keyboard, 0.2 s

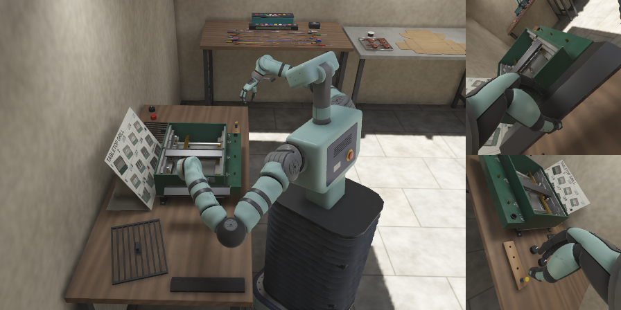R 91 964 1785, 0 100 0, -87 0 -49, 27, tips 12 20 104, 17 59 105, 3 59 105. L -127 1011 1145, 1 100 -2, -1 -2 -100, 51, tips 12 -7 105, 18 -71 105, 3 -72 105. Base. Camera 1176, 1 59 81, 100 -1 0

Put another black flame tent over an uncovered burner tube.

L> a9 r16 w43 e1 x15
